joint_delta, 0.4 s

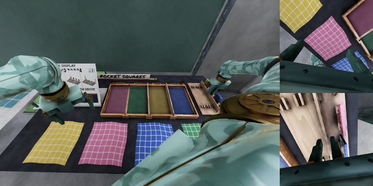R joints 67 93 -105 55 139 -66 6, 210 -756 861, -1 0 -100, -59 -81 0, 21. L joints 99 22 -92 102 127 -108 114, 440 52 1032, 0 0 -100, 0 -100 0, 110. Torso joints 350. Base. Head -35 48. Camera 126 -46 1384, 55 -38 -74, -58 -82 0

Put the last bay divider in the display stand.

R464457465452564544445500 B500500500
